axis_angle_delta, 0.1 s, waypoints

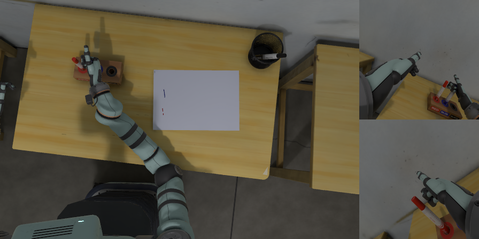R 661 97 154, 44 90 0, 90 -44 -1, 0, tips 55 80 67, 19 40 48, 4 38 45. L 528 232 209, 47 -80 -37, -88 -47 -9, 0, tips 54 -80 67, 19 -68 89, 4 -71 93. Base. Camera 362 -246 1398, 9 1 -100, 3 -100 0

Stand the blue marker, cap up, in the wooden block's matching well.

right position: 0.0 0.0 0.1; thumb: -0.1 0.1 0.0; index: 0.0 0.0 0.7; middle: 0.0 0.0 0.9
left position: 0.0 0.0 0.0; thumb: 0.1 0.0 0.0; index: 0.0 0.0 0.0; middle: 0.0 0.0 0.0
base: 0.0 0.0 0.0
